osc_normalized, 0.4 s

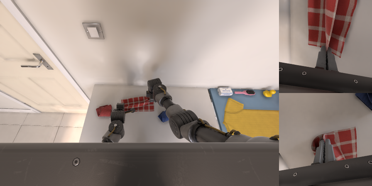R 537 -92 786, 0 0 -100, -100 0 0, 2. L 472 126 785, 61 3 -79, -79 0 -62, 2. Base. Head 0 60. Camera 117 0 1619, 50 0 -87, 0 -100 0

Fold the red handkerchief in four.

[-0.055, 0.002, 0.000, 0.004, 0.001, -0.001, 0.43, 0.000, 0.000, 0.000, 0.000, 0.000, 0.000, 0.91, 0.000, 0.000, 0.000, 0.000, 0.000]
